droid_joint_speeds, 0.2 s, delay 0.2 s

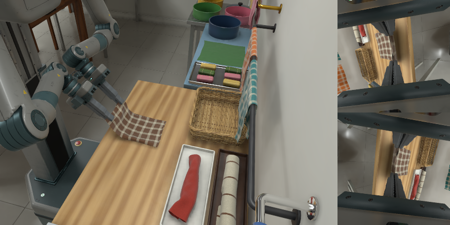R joints 39 30 -117 128 -21 -100 20, 365 -108 893, 71 5 -70, 70 0 71, 2. L joints 13 19 -86 120 -31 -94 -9, 366 -1 893, 71 -5 -70, -70 0 -72, 2. Torso joints 929. Base. Camera 766 -798 1616, -17 73 -67, 97 25 3

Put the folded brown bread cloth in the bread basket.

[0.26, -0.02, 0.33, 0.24, 0.49, -0.15, -0.18, 1.00, 0.22, -0.05, 0.25, 0.26, 0.31, -0.30, -0.24, 0.99, 0.000, 0.000, 0.000, 0.00]
